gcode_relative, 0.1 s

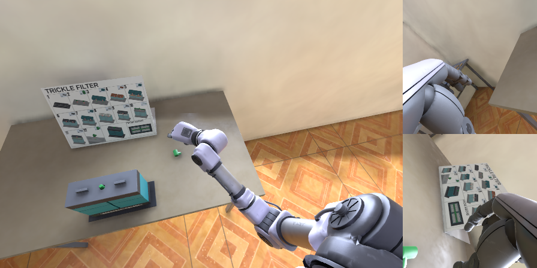R 564 -276 909, 48 -18 -86, 81 47 36, 31, tips 15 15 124, 23 78 126, 5 44 74, -11 40 66, -27 38 60. L 502 408 1070, 29 21 -93, -91 -25 -34, 96, tips 15 12 123, 26 -105 124, 5 -106 125, -16 -106 122, -40 -102 103. Base. Head -46 57. Camera 208 -50 1577, 38 -39 -84, -72 -70 0

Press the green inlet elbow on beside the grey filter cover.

T1 G91 G1 X-0.5 Y3.5 Z-7.2 A-2.9 B-1.4 C3.2 S30.6
